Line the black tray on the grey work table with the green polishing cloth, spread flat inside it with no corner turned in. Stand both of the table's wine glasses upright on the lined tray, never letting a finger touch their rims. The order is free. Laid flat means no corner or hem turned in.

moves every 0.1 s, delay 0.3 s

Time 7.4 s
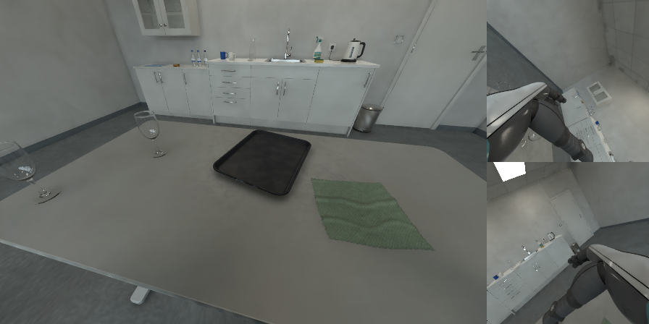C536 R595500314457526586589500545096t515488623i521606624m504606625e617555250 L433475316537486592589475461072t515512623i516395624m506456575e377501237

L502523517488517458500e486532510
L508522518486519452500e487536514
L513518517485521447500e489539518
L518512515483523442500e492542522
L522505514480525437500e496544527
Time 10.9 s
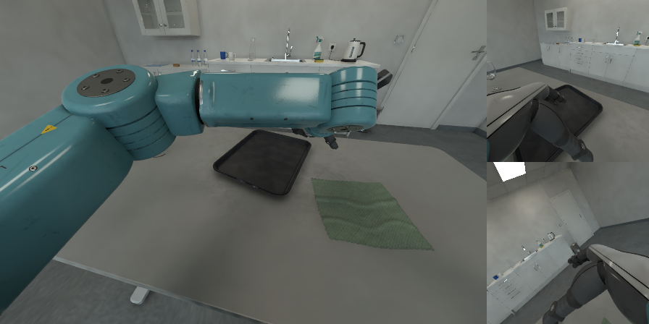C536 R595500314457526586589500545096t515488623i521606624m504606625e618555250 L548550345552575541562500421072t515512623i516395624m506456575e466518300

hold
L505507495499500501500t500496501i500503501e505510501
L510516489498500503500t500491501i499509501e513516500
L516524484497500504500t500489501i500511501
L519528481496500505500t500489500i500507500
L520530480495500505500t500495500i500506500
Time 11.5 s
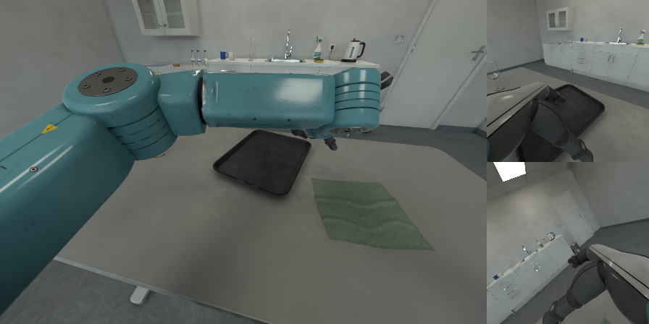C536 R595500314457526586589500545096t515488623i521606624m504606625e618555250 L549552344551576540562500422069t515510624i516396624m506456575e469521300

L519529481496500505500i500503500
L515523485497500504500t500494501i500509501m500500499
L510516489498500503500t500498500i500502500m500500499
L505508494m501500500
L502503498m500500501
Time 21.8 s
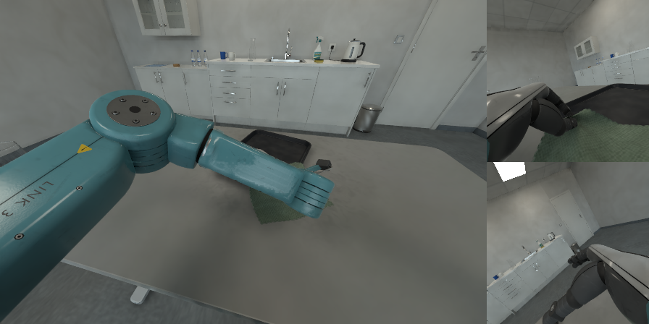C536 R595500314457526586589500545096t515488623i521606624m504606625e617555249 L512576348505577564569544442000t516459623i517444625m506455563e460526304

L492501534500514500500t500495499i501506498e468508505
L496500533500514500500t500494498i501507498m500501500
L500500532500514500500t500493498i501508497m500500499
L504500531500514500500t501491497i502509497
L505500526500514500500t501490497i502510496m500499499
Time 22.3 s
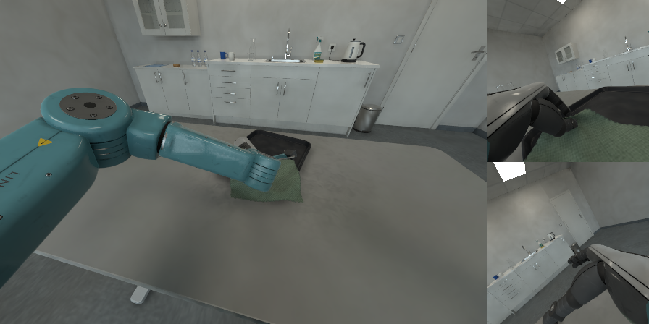C536 R595500314457526586589500545096t515488623i521606624m504606625e618555249 L507577366520578560552543427000t516460624i516445625m506455565e444527307

L505499519500512500500e492500500
L505499513500510500500m500500499e494500500
L505500511500509500500t500492497i501509497e495501500
L504501510500509500500t500496498i501505498e495501500
L503501509500509500500t499497499i500504499m500500501
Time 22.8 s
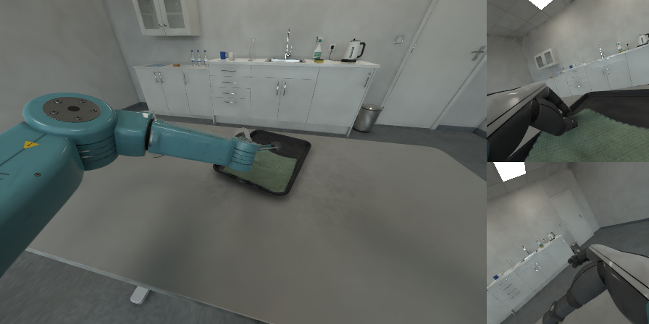C536 R595500314457526586589500545096t515488623i521606624m504606625e617555250 L510577378532578554534544417000t516459624i517445625m506455563e438528307

L503504506500507500500m500501502
L502511501
L502514497499501499500t500496499m500500502
L502513498497501499500
L502509502493500498500m500500501
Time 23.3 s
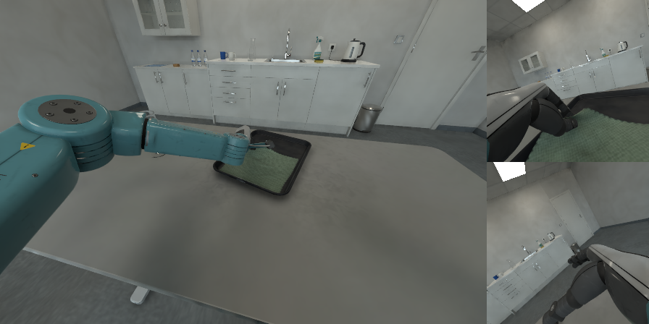C536 R595500314457526586589500545096t515488623i521606624m504606625e618555249 L512579382538578549523543413000t516460624i516445625m506456564e437530307

L503504506489500497500
L502501509486500496500e507493499
L502499510485500496500t500495498i501505498
L502498510485500496500
L503500510485500496500t500496499
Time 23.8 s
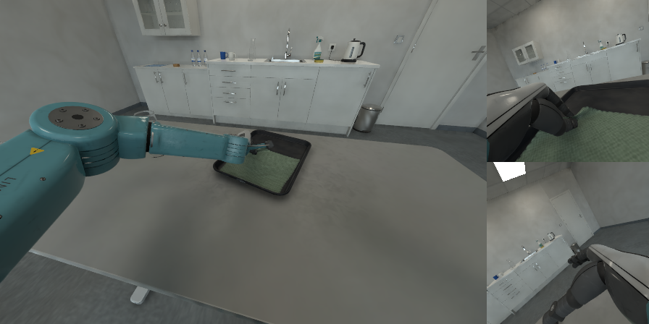C536 R595500314457526586589500545096t515488623i521606624m504606625e617555250 L513584382541583539524531408000t516460624i516445625m507456566e437531307

L502500510487500497500
L502500507489500497500
L501500504493500498500
L501501502497500499500
hold
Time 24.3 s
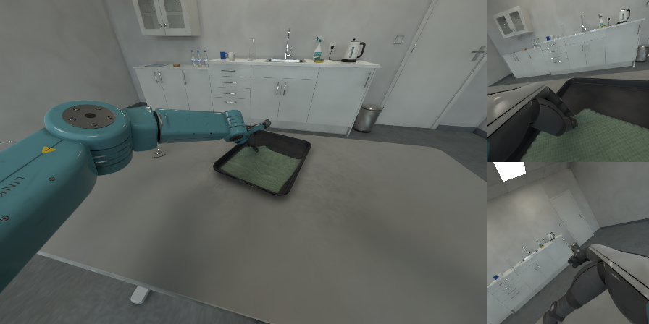C536 R595500314457526586589500545096t515488623i521606624m504606625e617556249 L515584387547587515525503403000t516460624i516445625m507456566e444532308

L500500500500500500500
L499500500
hold
L498500500
L495500499
L493501498
L495503498
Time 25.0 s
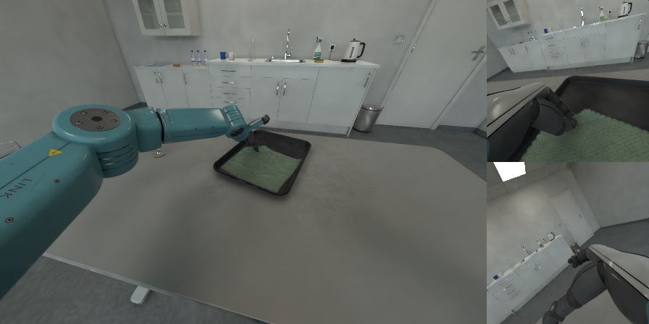C536 R595500314457526586589500545096t515488623i521606624m504606625e618556249 L515584387548587512525500403000t516460624i516445625m507456566e445532308

L497504501t500497499i500503499m500500501
L497503506t500504500i500496500m500500502
L497502509t499506500i499495500m500499504
L497502509t499513500i499488500m500499505
L498502508t499519500i499485501
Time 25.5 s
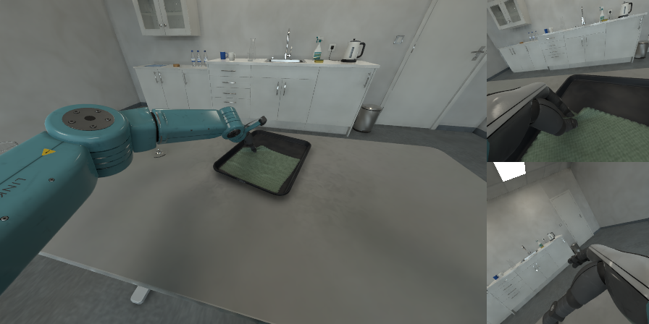C536 R595500314457526586589500545096t515488623i521606624m504606625e618556250 L512585387548587513525500403000t516460624i516445625m507456566e443533308

L498502508t498520499i499486500
L499501506t498518499i499490500m500500502
Lt499512499i500492500
Lm500501501
Lt500498501i500498501m500502502
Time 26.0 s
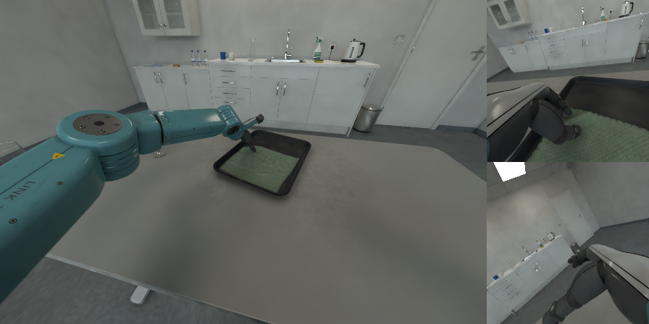C536 R595500314457526586589500545096t515488623i521606624m504606625e618556250 L511585392548587512525500403024t515481624i515429625m507455572e445535308

Lt501490501i500505500m500501500
Lt501485500i501510499m500501497
Lt501485499i501512498
Lt500488498i501509498m500500497
Lt499500500i499499500m500500497
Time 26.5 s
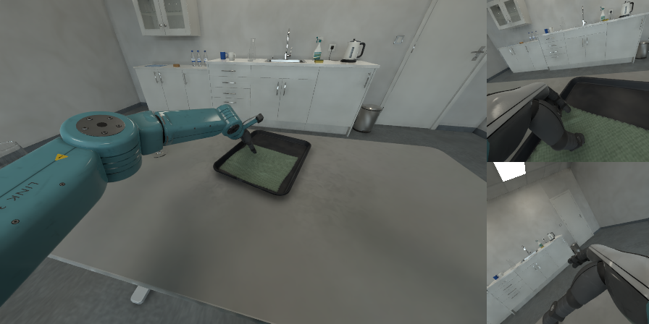C536 R595500314457526586589500545096t515488623i521606624m504606625e618556250 L511585392548587512525500403027t516484624i516427625m507456574e445535308

Lt499505501i499495501m500500497
Lm500500499
L501501500501500500500t499504501m500500502
L501502500502500500500m500500504
L500503500502500501500
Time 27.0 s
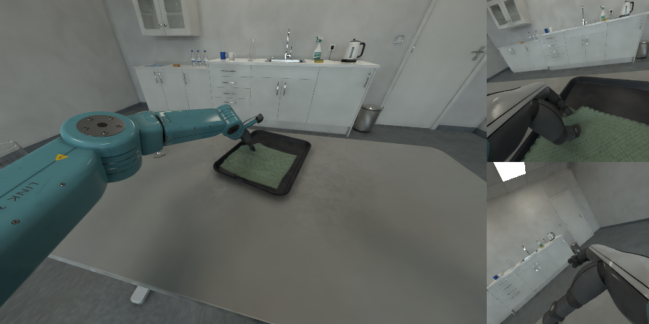C536 R595500314457526586589500545096t515488623i521606624m504606625e618556249 L511585392548587512525500403015t516475623i516433624m507457568e445535308

L500503500502500501500e500496500
L501503500502500501500t498505501i499496501m500500501
Lt498512501i499488501m500500502
L502504501t498517500i499482500
Lt498518500i500485500
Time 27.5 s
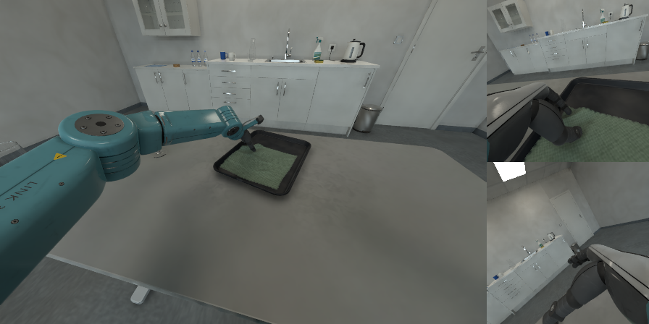C536 R595500314457526586589500545096t515488623i521606624m504606625e618556250 L511585392547587515525503403018t517476624i516431625m507457572e445533308

Lt497517500
L501504500t497514499
Lt496511499
Lt495508499
Lt496502500
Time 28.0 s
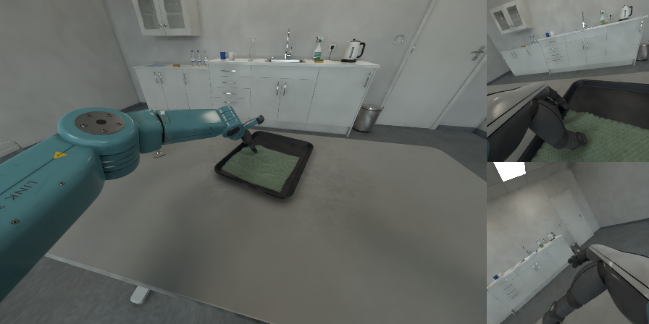C536 R595500314457526586589500545096t515488623i521606624m504606625e618555250 L511584393547587516525504403041t518491624i515413626m507457574e445534308

Lt497493501i500504500
Lt498488500i501508500m500500497
L501503500503500501500t498485500i501511500
L501501502506500502500t498498500i500496500m499500501
L501501503506500502500t497503500
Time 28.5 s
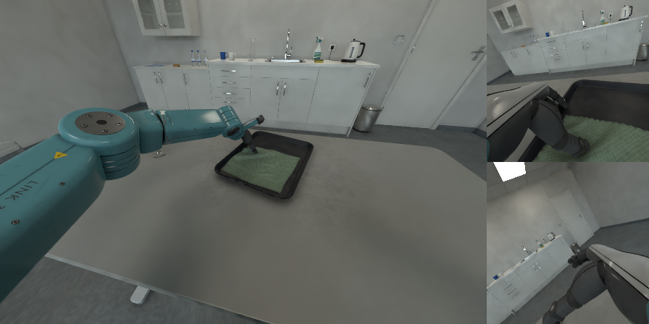C536 R595500314457526586589500545096t515488623i521606624m504606625e618555250 L511585393547587515525503403047t517498624i515414626m507457574e445534308

L502501504505500501500t496506500m500500503
Lt496504500
Lt496503500
L500501500500500500500
Lt496503499
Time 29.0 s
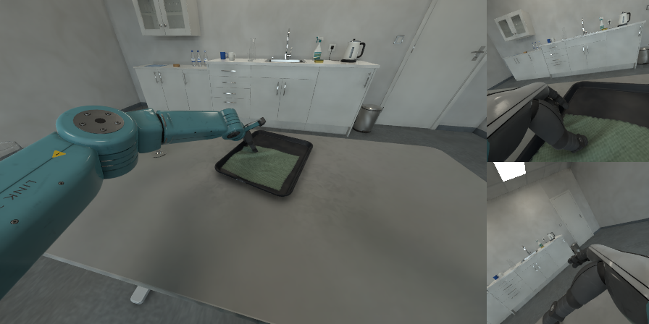C536 R595500314457526586589500545096t515488623i521606624m504606625e618555250 L512584393546586521525510404044t517494625i515413626m506457574e445533308

L500501501t496503499
hold
hold
L500501500
Lt497501500
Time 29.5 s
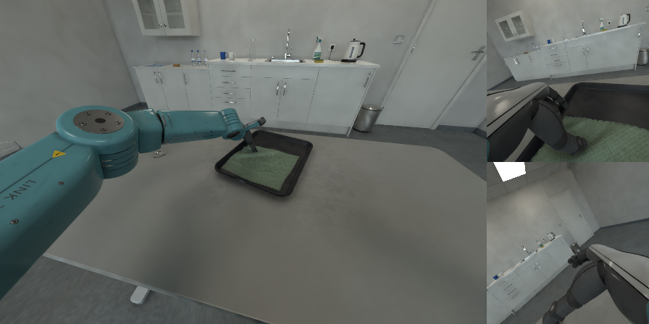C536 R595500314457526586589500545096t515488623i521606624m504606625e617555250 L512583394546586521525510404047t515496624i515412626m506457574e445533308

L501501502t497500500
L502502504t498500500
L503502506
L504503507t499498500
L504503508t499497500
L504503507t500497500
L503503506t500496500
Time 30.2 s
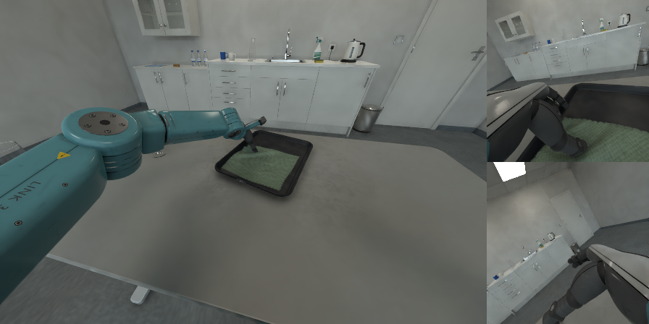C536 R595500314457526586589500545096t515488623i521606624m504606625e618555250 L513583395546586521525510404048t514498624i515412626m506457574e448535308

hold
Lt500496501
hold
L501502501
Lt499497500
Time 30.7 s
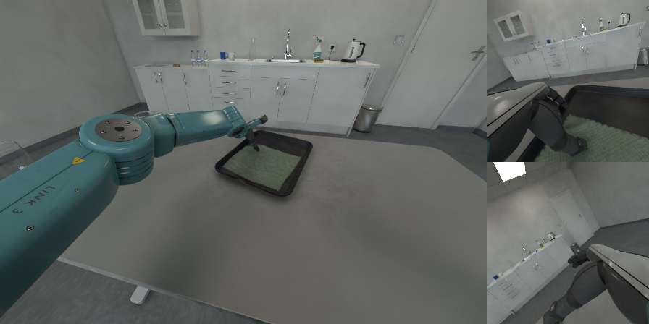C536 R595500314457526586589500545096t515488623i521606624m504606625e618555250 L514583398546586521525510404047t515496624i515412626m506457574e451536308

L501494500
L500482498t499499500i500498500
L497469490501499499500t500507500i500492500
L493463480501498499500t501514500i500488500e473467497
L489463470501497498500t501515499i500487499e465463494
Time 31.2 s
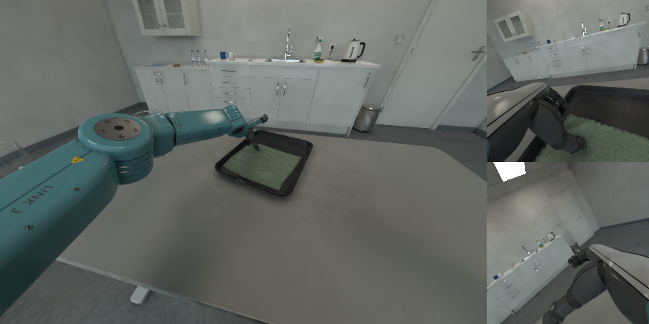C536 R595500314457527586589500545096t515488623i521606624m504606625e617555249 L514580397546586521525510404044t514493624i515412626m506457574e450534307

L486466462501496497500t500511499e461465491
L484469457501496496500t500505499e459470488
L483470456501496496500e462474486
L481471456501495496500e464477483
L477471457501494496500
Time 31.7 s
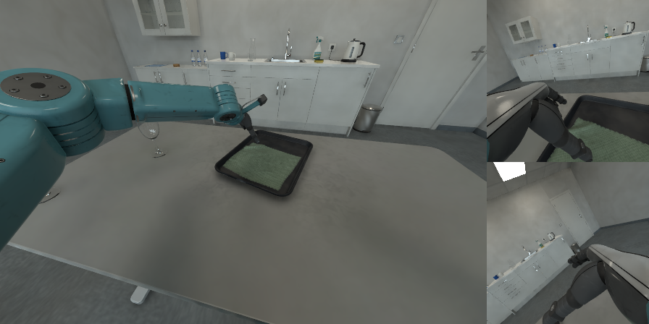C536 R595500314457526586589500545096t515488623i521606624m504606625e618555250 L508562381549583527531512406068t515510624i515398625m506457574e432517304

L471474460501494495500
L466477463502494494500
L461481466502493494500
L456485469502492494500
L452488474502491493500e455520478
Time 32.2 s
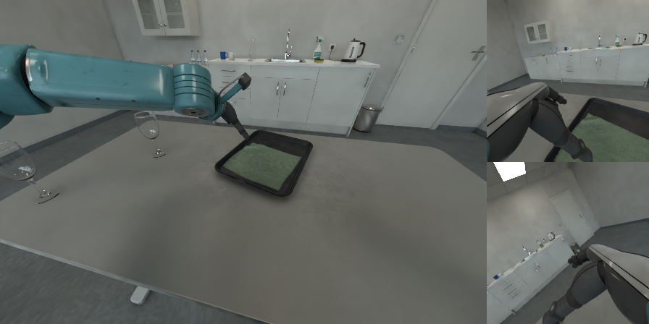C536 R595500314457526586589500545096t515488623i521606624m504606625e618555249 L494547360553577535542513410068t515510624i515398625m506457574e411509294

L449491478503491493500e455527476
L447495481503491493500
L447495482503491493500
L446497486503491493500
L445501490502491493500
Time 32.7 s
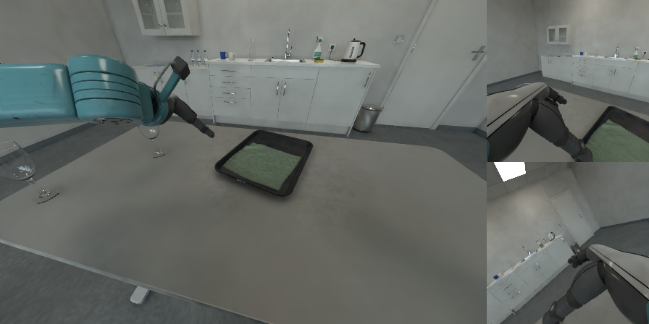C536 R595500314457526586589500545096t515488623i521606624m504606625e618555249 L469541347556568548557511418068t515510624i515398625m506457574e388519281

L445505494502491493500
L445508498503491494500
L446511504503492494500
L448515509503492494500
L450519514503493494500
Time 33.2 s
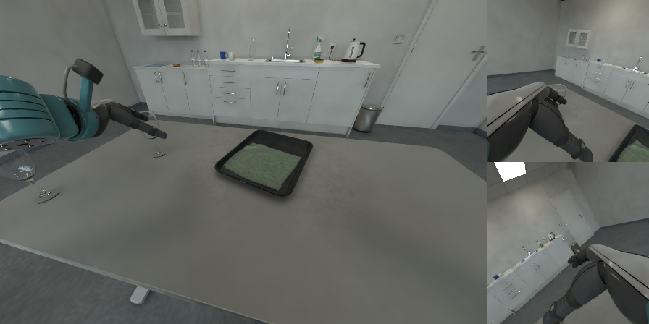C536 R595500314457526586589500545096t515488623i521606624m504606625e618555249 L440541343555557561571507429068t515510624i515398625m506457574e371536260

L452522518502493495500
L455523521502494496500
L458525524502495496500
L464522521502495496500
L473517516501496497500
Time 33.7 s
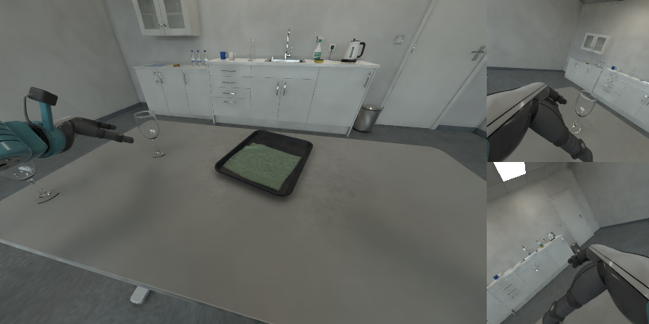C536 R595500314457526586589500545096t515488623i521606624m504606625e618555249 L414551351552549570579503439068t515510624i515398625m506457574e367546246

L485510510
L494505505501499500500
hold
hold
hold
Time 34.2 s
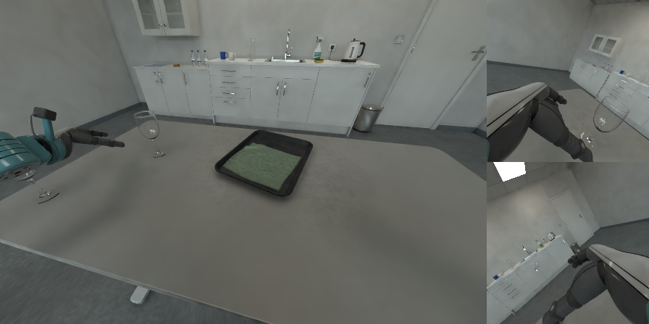C536 R595500314457526586589500545096t515488623i521606624m504606625e618555249 L402558359551545573582500443068t515510624i515398625m506457574e366546245

Lm500500501
Li502497499m499498513
Lt500501500i504496499m498488534
Lt500502499i505496499m498458546
Li504496499m499445536
Lm500452517
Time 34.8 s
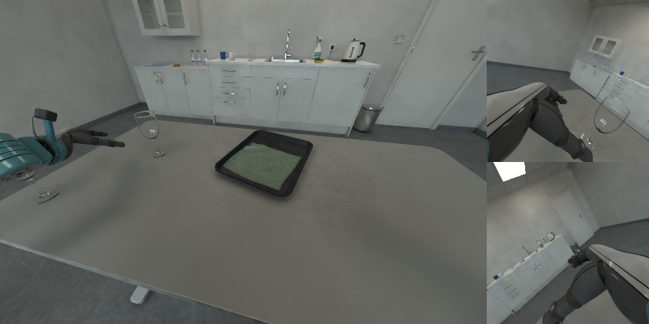C536 R595500314457526586589500545096t515488623i521606624m504606625e618555249 L402558359551545574582501443068t515510624i516398625m506457582e366546245

Lm500473502
Lm500488500
Lt500497501i500501500m500499499
L503500505t500495501i500505501m500504500
L509501514t500494502i500501501m500501500
